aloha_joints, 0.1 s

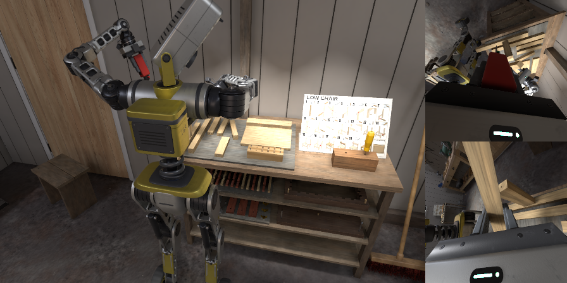R joints 79 6 -94 40 -34 86 -56, 478 54 996, -51 69 -51, 78 13 -61, 29. L joints 120 63 -98 85 -57 103 88, 431 318 1206, -4 -36 -93, 86 -48 15, 42. Torso joints 470. Base. Camera -807 -407 1620, 81 25 -53, 26 -96 -4
[2.102, 1.103, -1.713, 1.479, -0.996, 1.795, 1.535, 0.38, 1.375, 0.104, -1.644, 0.697, -0.589, 1.495, -0.984, 0.26, 0.470, 0.000, 0.000, 0.000]

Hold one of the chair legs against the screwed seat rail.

[2.117, 1.031, -1.716, 1.510, -0.998, 1.757, 1.672, 0.29, 1.339, 0.131, -1.638, 0.687, -0.404, 1.417, -0.781, 0.01, 0.469, 0.000, 0.000, -0.001]
